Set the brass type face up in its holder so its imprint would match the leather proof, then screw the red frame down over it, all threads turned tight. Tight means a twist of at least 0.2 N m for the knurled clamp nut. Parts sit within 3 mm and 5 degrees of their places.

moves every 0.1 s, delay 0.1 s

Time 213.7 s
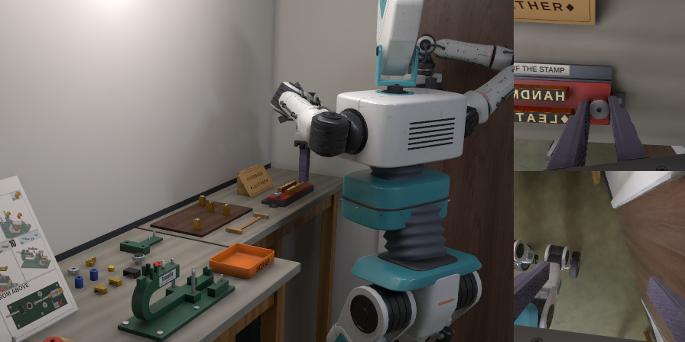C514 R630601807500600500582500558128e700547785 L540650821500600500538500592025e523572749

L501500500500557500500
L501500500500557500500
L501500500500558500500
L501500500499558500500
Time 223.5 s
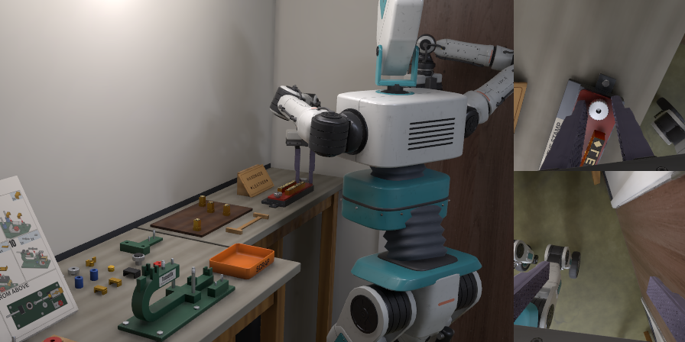C514 R630601807500600500582500558128e700547785 L541651821500600500599500514032e522574749

L500500500500442500500
L500500500500443500500
L500500500500443500500
L500499500500442500500
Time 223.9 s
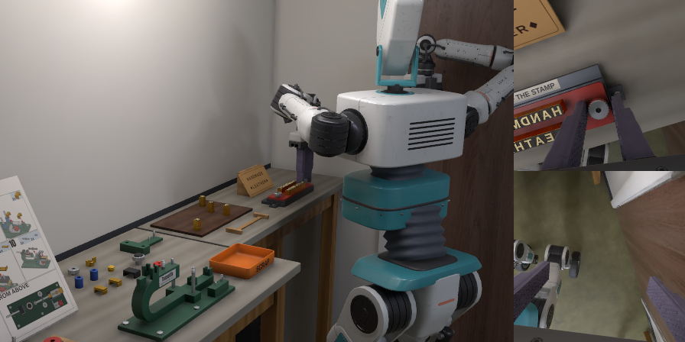C514 R630601807500600500582500558128e700547785 L541652821500600500552500586032e523573749

L500499500500442500500
L500500500500443500500
L500500500500443500500
L500500500500447500467
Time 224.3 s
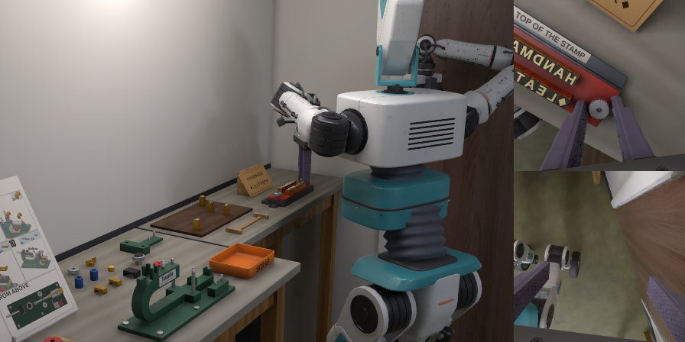C514 R630601807500600500582500558128e700547785 L541651821500600500466500594032e523572749

L500500500500467500500
hold
L500500500500498500500
hold
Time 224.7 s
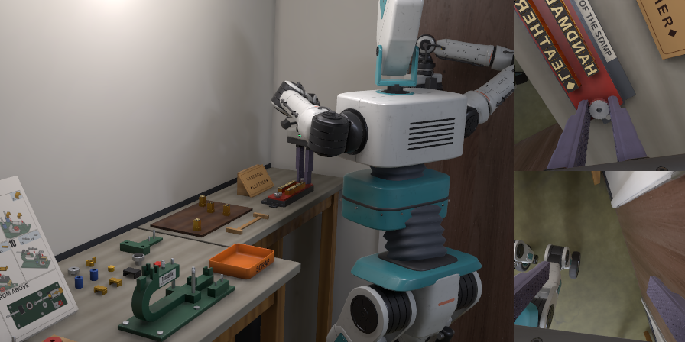C514 R630601807500600500582500558128e700547785 L541651821500600500432500573024e523571749

hold
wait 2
L500500500500525500500
L500500500500550500500
L500500500500557500500
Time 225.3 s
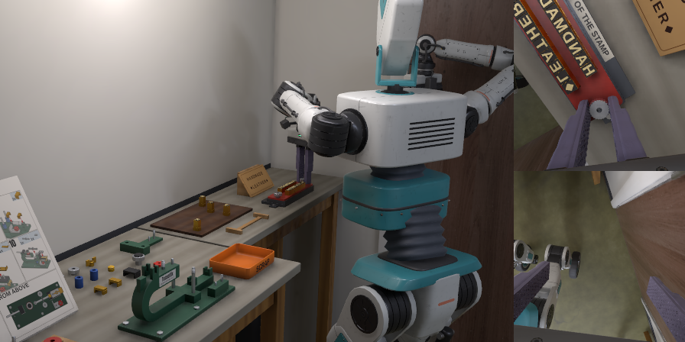C514 R630601807500600500582500558128e700547785 L541651821500600500444500583024e523571749

L500500500500557500500
L500500500500557500500
L500500500500558500500
L500500500500558500500
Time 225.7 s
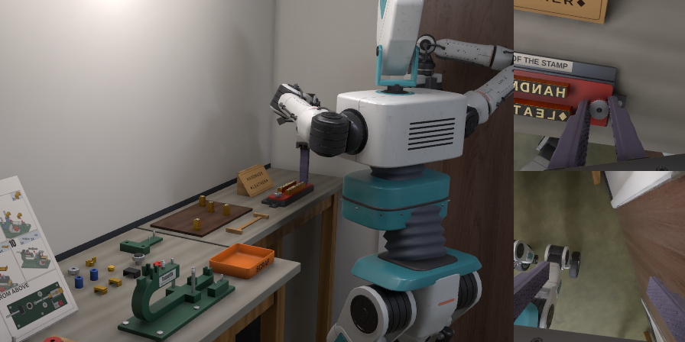C514 R630601807500600500582500558128e700547785 L541651821500600500528500596024e522573749

L500500501500557500500
L500500501500557500500
L500500501501558500500
L501500501501558500500
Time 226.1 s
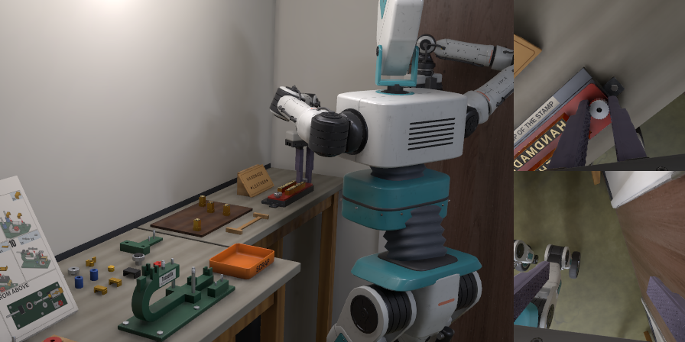C514 R630601806500600500582500558128e700547785 L540651821500600499592500539024e522575749

L501500501500557500500
L501500501500557500500
L501500501500558500500
L501500501500558500500e501499500
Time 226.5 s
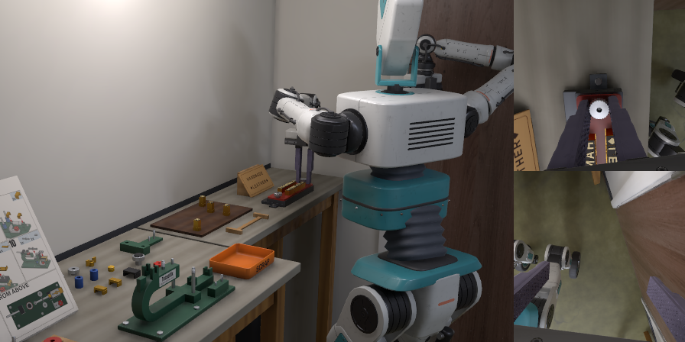C514 R630601806500600500582500558128e700547785 L540651821500600500589500454024e521576749

L502500501500558500500
L502500501500558499500
L502500501500557499500
L502500500500557500500
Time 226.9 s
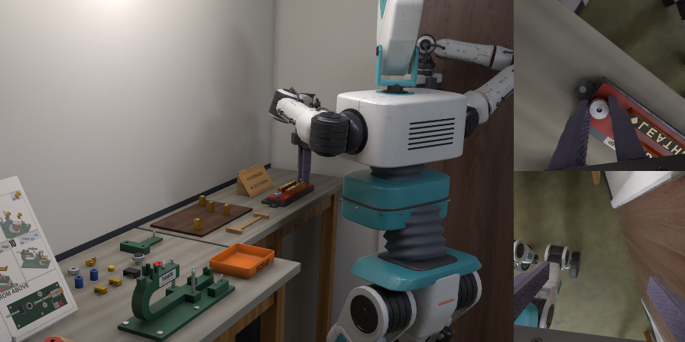C514 R630601807500600500582500558128e700547785 L540651821500600500520500402024e521576749

L502500500500558500500
L502500500500558500500
L502500500499558500500
L502500500499558500500
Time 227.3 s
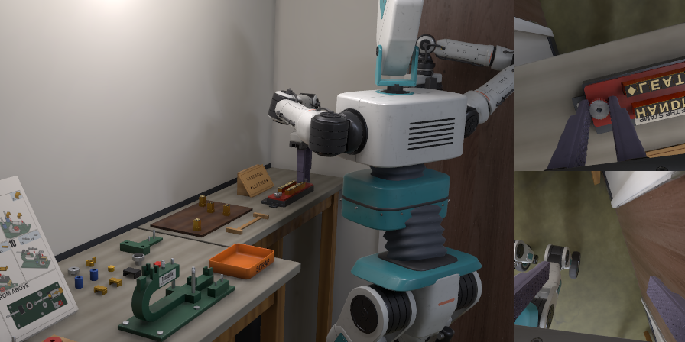C514 R630601807500600500582500558128e700547785 L540652821500600501437500423024e520577749

L502500500500553500510
L501500500500533500508
hold
hold
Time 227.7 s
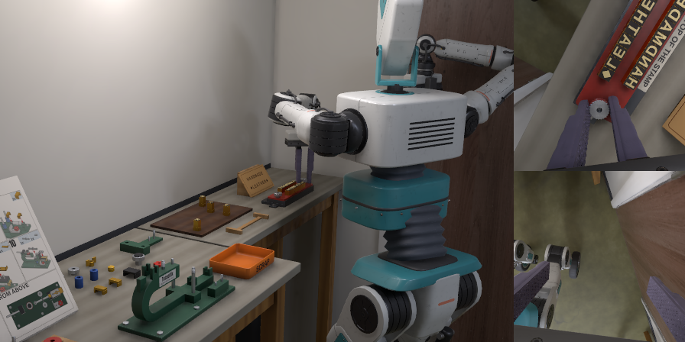C514 R630601807500600500582500558128e700547785 L540652821500600501402500481025e520578749

L500500499500496500500
L500500499500476500500
L500500500500453500500
L500500500500444500500
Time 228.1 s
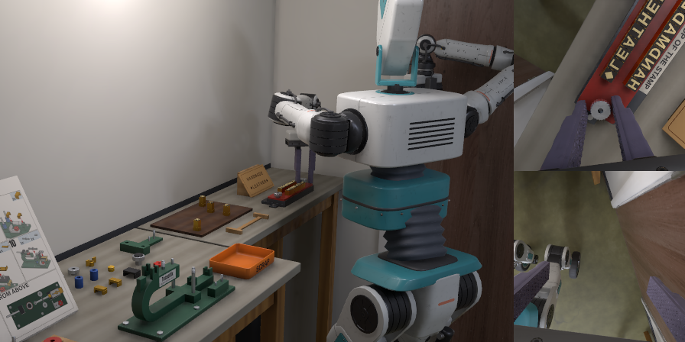C514 R630601807500600500582500558128e700547785 L541652821500600500402500478032e520578749

L500500500500443500500
L500500500500443499500
L500500500500442499500
L500500500500442500500e502493500
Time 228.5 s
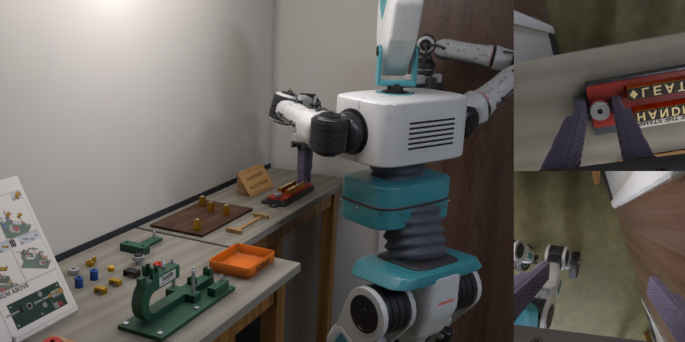C514 R630601807500600500582500558128e700547785 L541652821500600500452500412032e521578749

L500500500500443500500
L500499500500443500500
L500500500500442500500
L500500500500442500500
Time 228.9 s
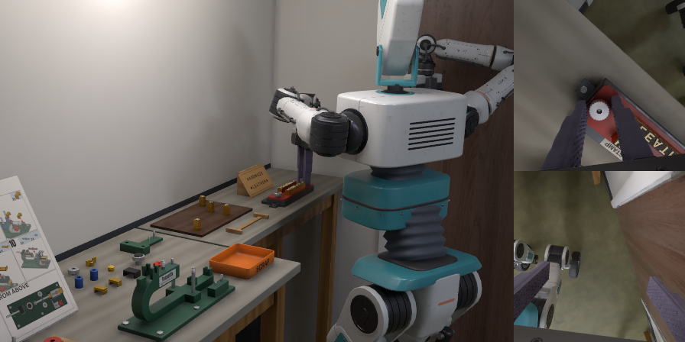C514 R630601807500600500582500558128e700547785 L541651821500600500548500412032e521576749

L501500500500443500500
L500500500500443500500
L500500500500443500500
L500500500500442500500
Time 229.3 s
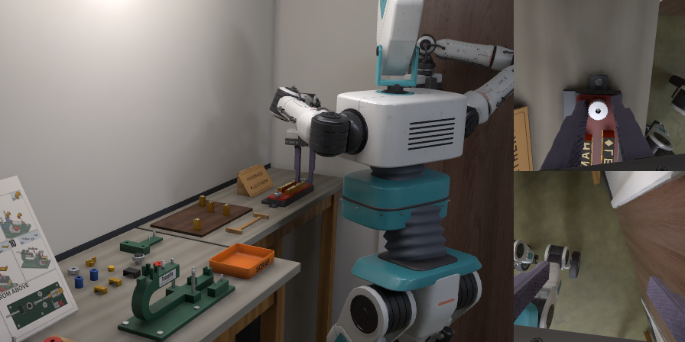C514 R630601807500600500582500558128e700547785 L541651821500600500598500481032e522575749

L500500500500442500500
L500499500500443501500
L500500500500443501500
L500500500500443500500
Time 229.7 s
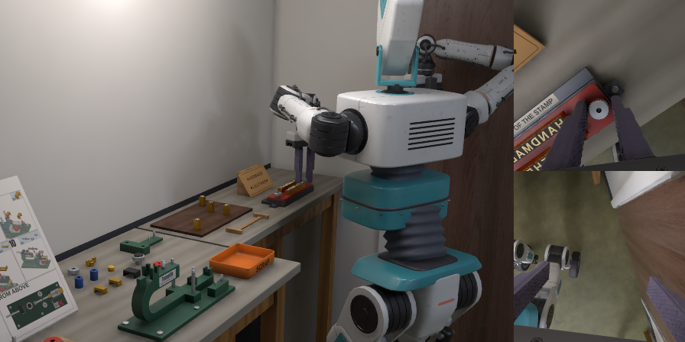C514 R630601807500600500582500558128e700547785 L541651821500600500577500564032e522574749

L499500500500442500500
L500500500500442500500
L500500500500443500500
L500500500500443500500
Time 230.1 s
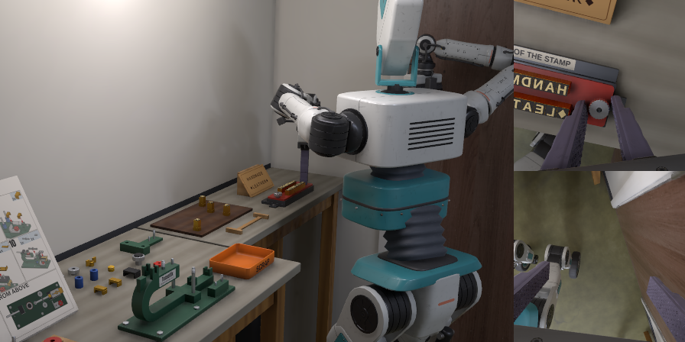C514 R630601807500600500582500558128e700547785 L541651821500600500498500600032e523573749

L500499500500447500468
L500500500500467500500
L500500500500489500500
hold
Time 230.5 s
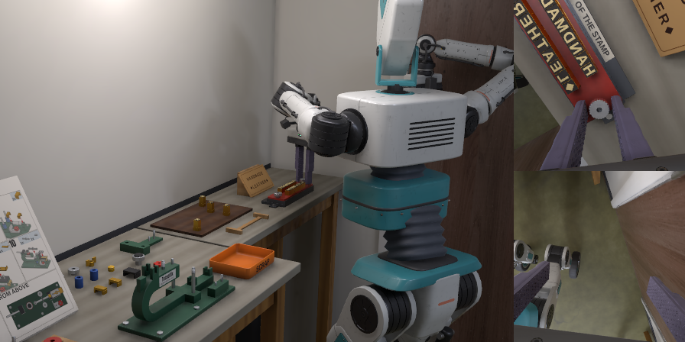C514 R630601807500600500582500558128e700547785 L541651821500600500433500574032e523571749

L500500500500500500500
hold
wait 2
L500500500500525500500
L501500500500549500500
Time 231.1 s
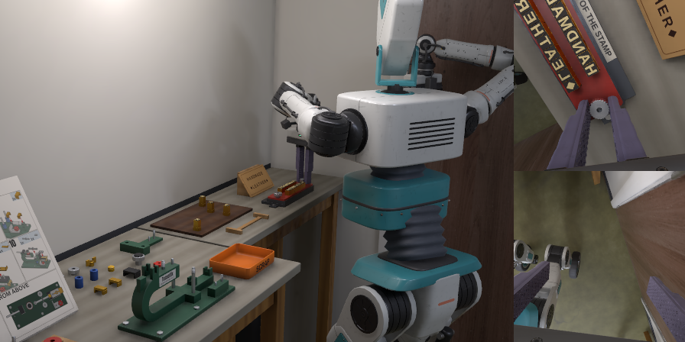C514 R630601807500600500582500558128e700547785 L541651821500600500432500573024e523571749

L500500500500556500500
L500500500500557500500
L500500500500558500500e500500500
L500500500500558500500
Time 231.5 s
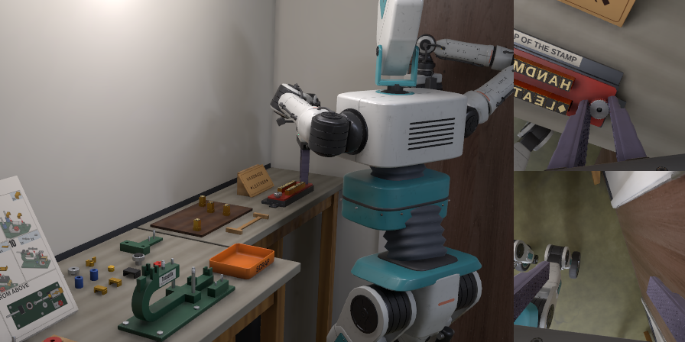C514 R630601807500600500582500558128e700547785 L541651821500600500495500600024e522573749

L500500500500558500500
L500500501500557500500
L500500501500557500500
L501500501500558500500
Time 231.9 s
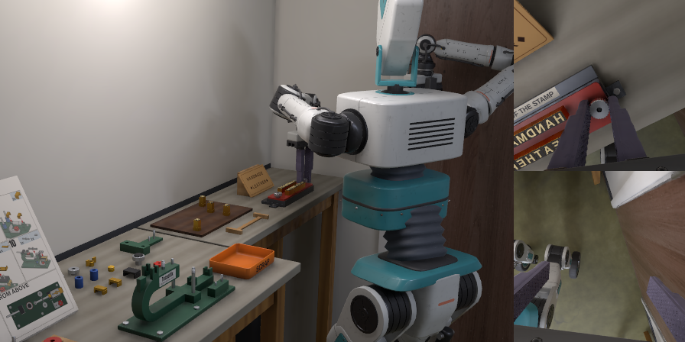C514 R630601806500600500582500558128e700547785 L540651821500600500581500558024e522574749

L501500501500558500500
L501500501500557500500
L501500501500557500500
L501500501500558500500
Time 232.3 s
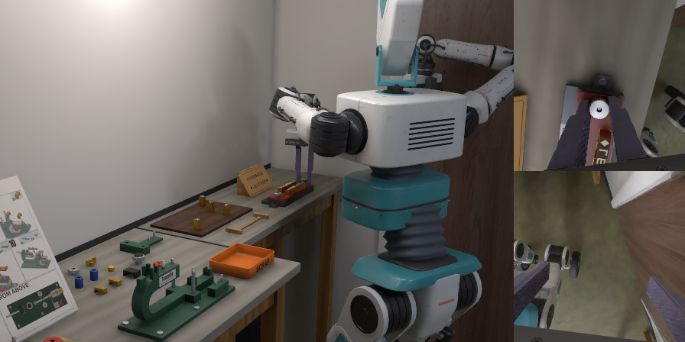C514 R630601806500600500582500558128e700547785 L540651821500600500597500474024e521575749

L501500501500558500500
L501500501500558500500
L502500501500558500500
L502500501500557500500
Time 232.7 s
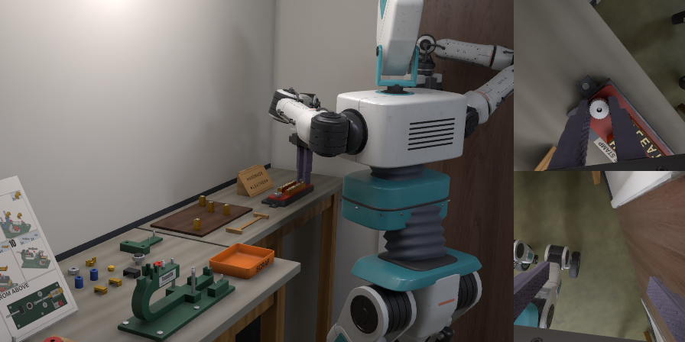C514 R630601807500600500582500558128e700547785 L540651821500600500541500409024e521576749

L502500500500557499500
L502500500500558499500
L502500500500558500500
L502500500500557500500
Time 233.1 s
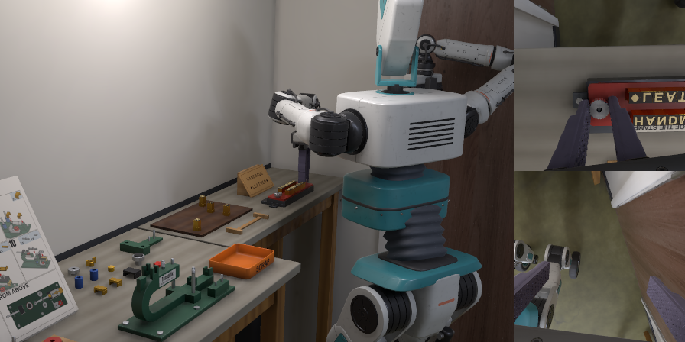C514 R630601807500600500582500558128e700547785 L540651821500600500466500406024e520578749

L502500500499557500500
L501500500499554500510
L501500500500534500508
hold
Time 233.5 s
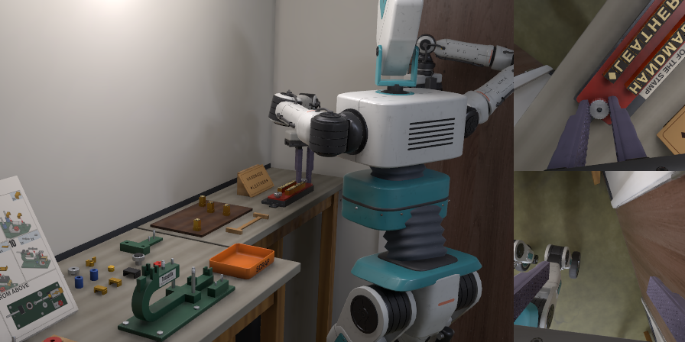C514 R630601807500600500582500558128e700547785 L540652821500600500403500476024e520579749

hold
L500500500500496500500
L500500500500475500500
L500500500500453500500e501496500
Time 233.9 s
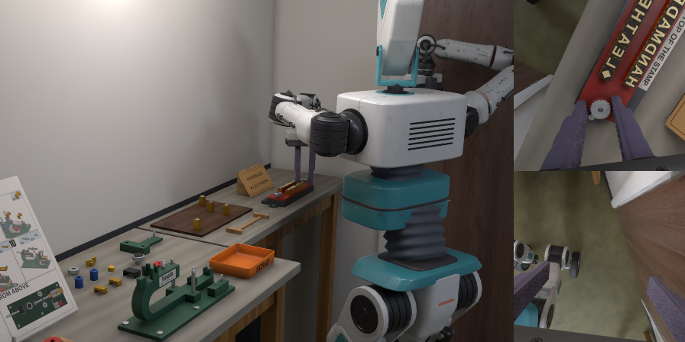C514 R630601807500600500582500558128e700547785 L541652821500600500401500483032e520579749

L500500500500444500500
L500500499500443500500
L500500500500443500500
L499500500500442500500
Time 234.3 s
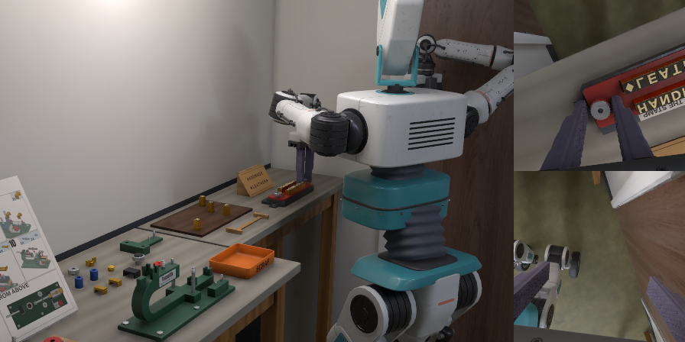C514 R630601807500600500582500558128e700547785 L541652821500600500443500418032e520577749

L500500500500442499500
L500500500500443499500
L500500500500443500500
L501500500500443500500
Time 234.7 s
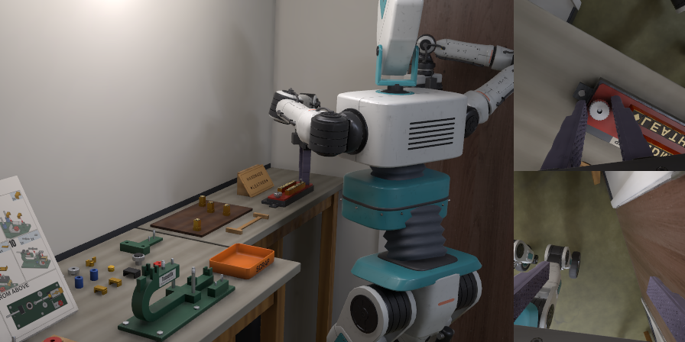C514 R630601807500600500582500558128e700547785 L541652821500600500527500404032e521577749

L500500500500443500500e502493500
L500500500500442500500
L500499500500442500500
L500500500500443500500
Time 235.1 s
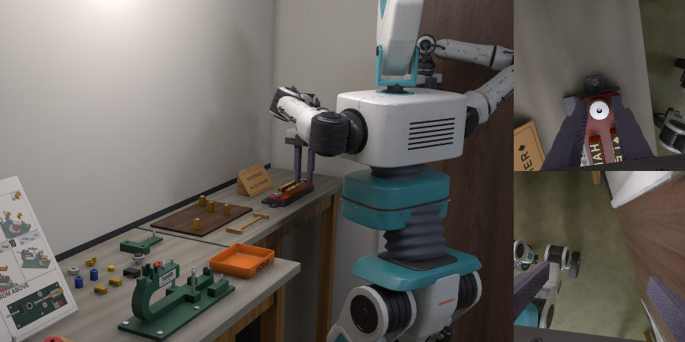C514 R630601807500600500582500558128e700547785 L540652821500600500587500450032e522575749

L500500500500443500500
L500500500500443501500
L500500500500442501500
L500500500500442500500
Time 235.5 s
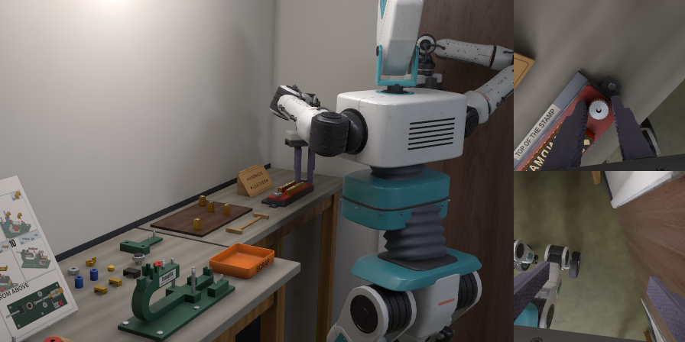C514 R630601807500600500582500558128e700547785 L541651821500600500589500546032e522574749

L500500500500443500500
L500499500500443500500
L500499500500442500500
L500500500500442500500
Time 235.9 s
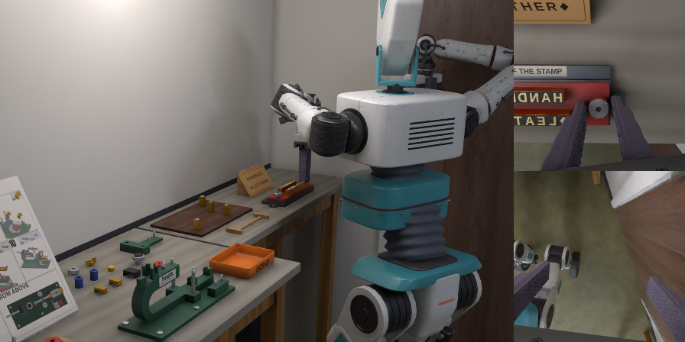C514 R630601807500600500582500558128e700547785 L541651821500600500521500598032e523573749

L500500500500443500500
L500500500500447500468
L500500500500467500500
L500500500500489500500
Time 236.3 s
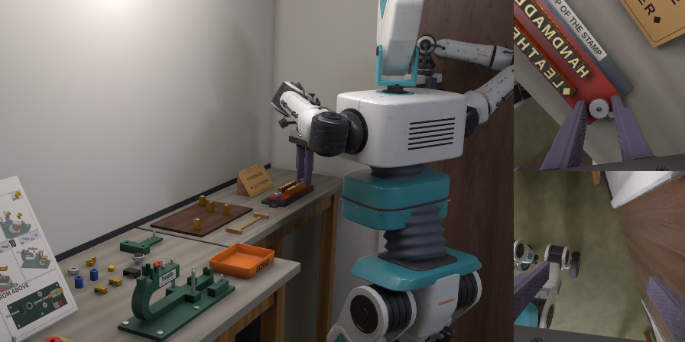C514 R630601807500600500582500558128e700547785 L541651821500600500439500579032e523571749

hold
hold
hold
hold
hold
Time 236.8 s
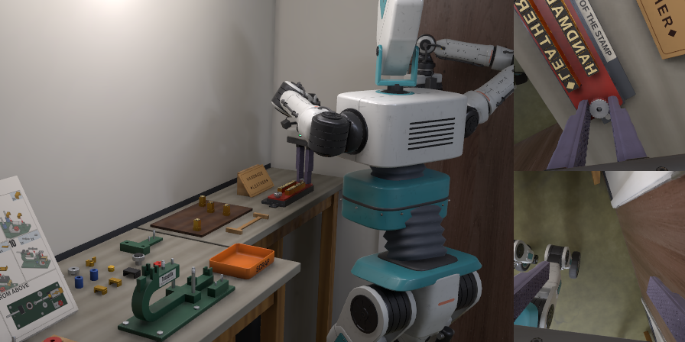C514 R630601807500600500582500558128e700547785 L541651821500600500432500573024e523571749

L500500499500524500500
L500500499500548500500
L500500500500555500500
L500500500500556500500
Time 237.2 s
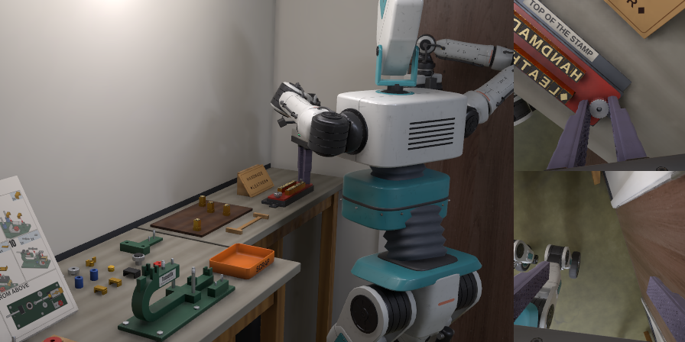C514 R630601807500600500582500558128e700547785 L541651821500600500472500596024e523572749

L500500500500556500500
L500500500500556500500
L500500500500556500500
L500500501500556500500
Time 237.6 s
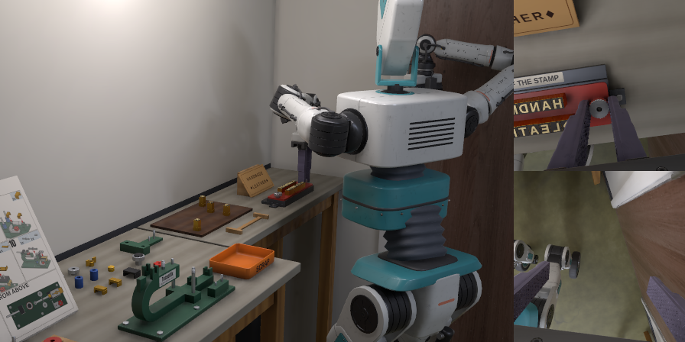C514 R630601807500600500582500558128e700547785 L541651821500600500555500583024e522573749

L500500501500556500500
L500500501500556500500
L501500501500556500500
L501500501500556500500
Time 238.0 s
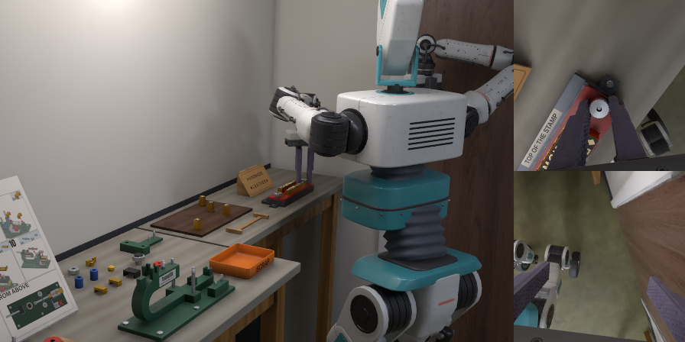C514 R630601806500600500582500558128e700547785 L540651821500600500597500523024e521575749

L501500501500556500500
L501500501500556500500
L501500501500556500500
L502500501500557499500
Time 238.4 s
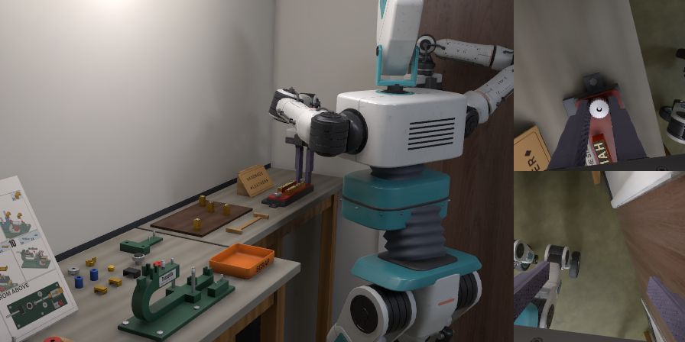C514 R630601807500600500582500558128e700547785 L540651821500600500581500441024e521576749

L502500501500557499500
L502500501500556499500
L502500501500556499500e501499500
L502500500500556500500
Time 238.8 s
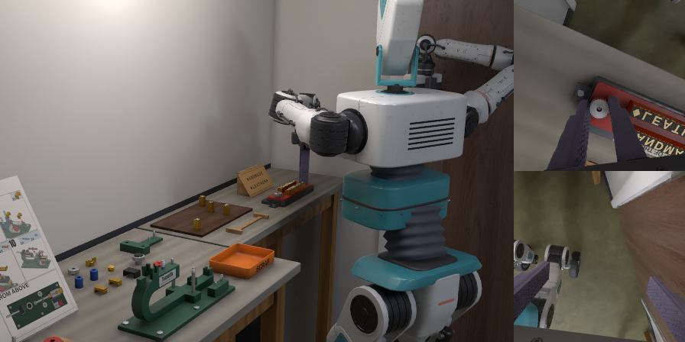C514 R630601807500600500582500558128e700547785 L540651821500600500508500400024e521577749

L502501500500556500500
L501501500500557500500
L500500501500558500500
L500500501500553500500
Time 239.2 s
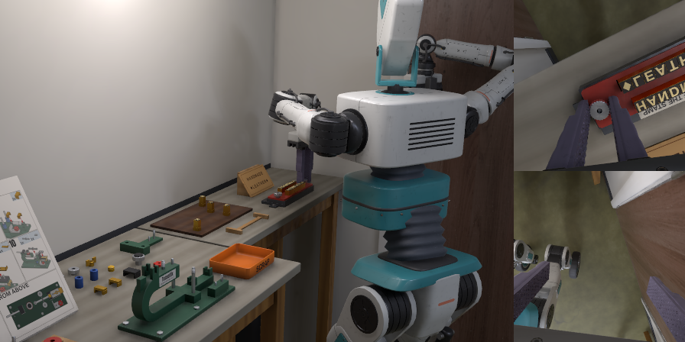C514 R630601806500600500582500558128e700547785 L541651821500600500422500437025e520577749

L501500501500533500500
L501501500500512500500
hold
hold
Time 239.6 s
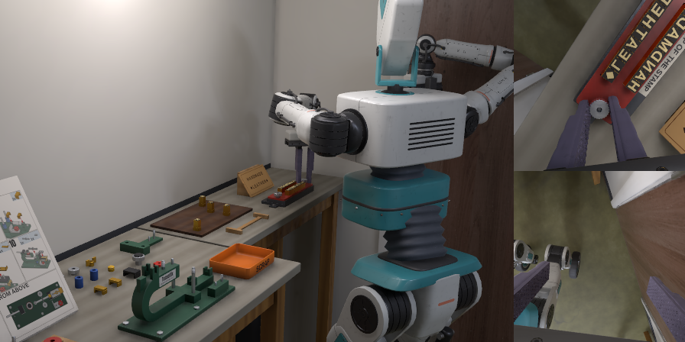C514 R630601806500600500582500558128e700547785 L540651821500600500404500472025e520578749

L501501500500508500500
L501501500500514500500
L501500500500509499500
hold
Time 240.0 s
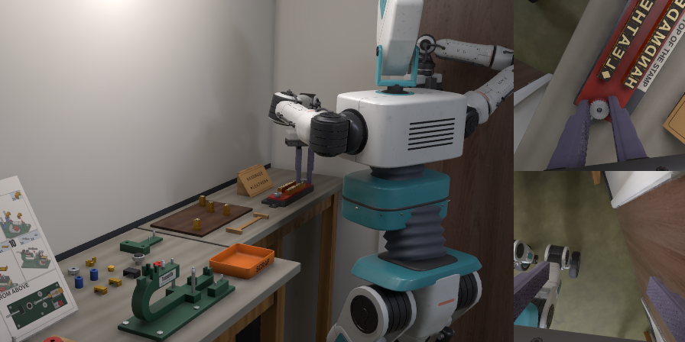C514 R630601806500600500582500558128e700547785 L540651821500600500401500484024e520578749

L501500500500501500500
hold
L501500500500501500510
L501500500500501500508
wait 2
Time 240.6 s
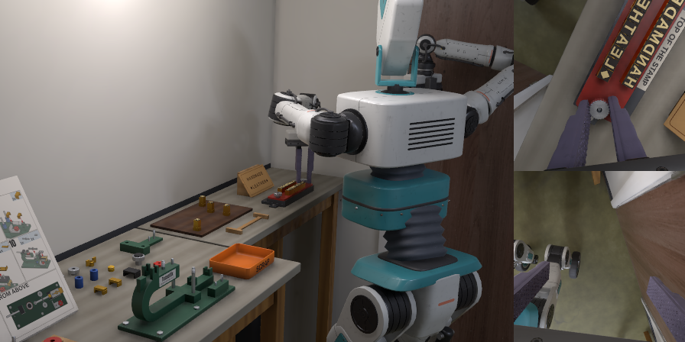C514 R630601807500600500582500558128e700547785 L541651821500600500401500485032e520578749

hold
L499495500
L499487500
L500476498
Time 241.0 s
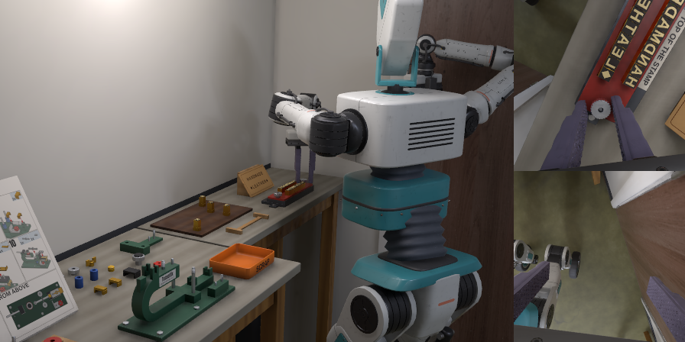C514 R630601807500600500582500558128e700547785 L541651821500600500401500486032e520578749

L500468494500499500528
L500467484
L501471474
L501477472
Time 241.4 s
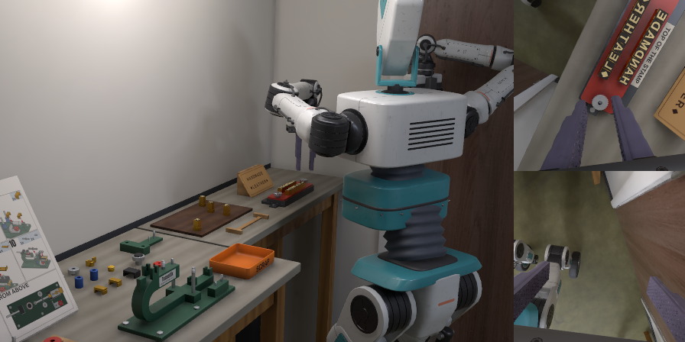C514 R630601807500600500582500558128e700547785 L541638818499600501401499485032e516570747

L500483476
L500490483
L501495490
L501498495
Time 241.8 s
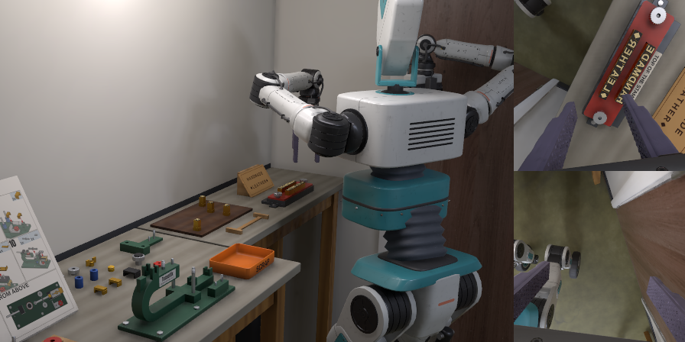C514 R630601807500600500582500558128e700547785 L541630807499600501401500485060e506564740

L500499499
hold
L500500500
hold
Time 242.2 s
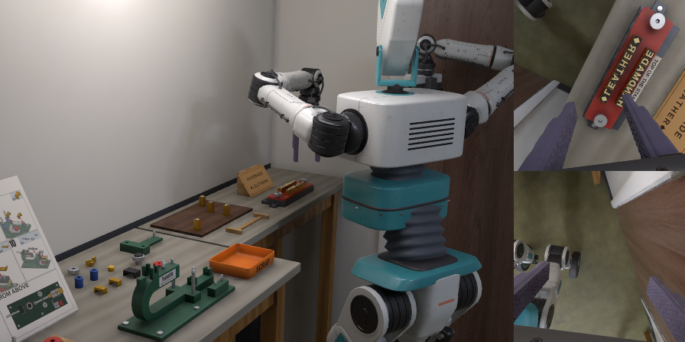C514 R630601807500600500582500558128e700547785 L541629806500600500401500485060e506564740

hold
hold
hold
hold
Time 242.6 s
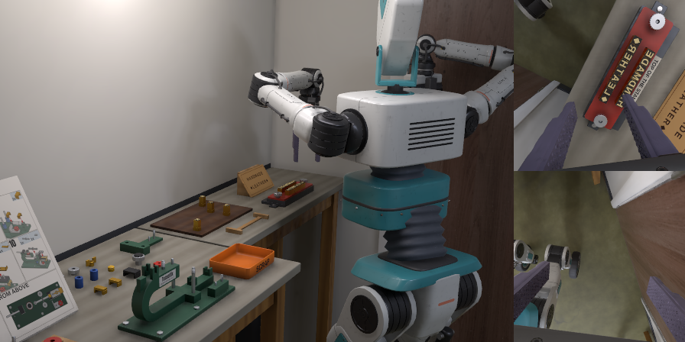C514 R630601807500600500582500558128e700547785 L541630806500600500401500485060e506564740

hold
hold
hold
hold
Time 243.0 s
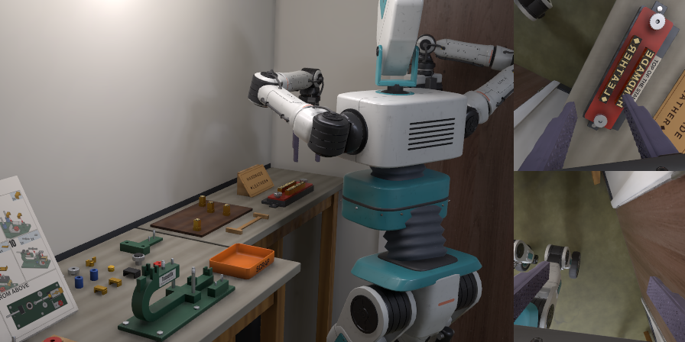C514 R630601807500600500582500558128e700547785 L541630806500600500401500485060e506564740

done
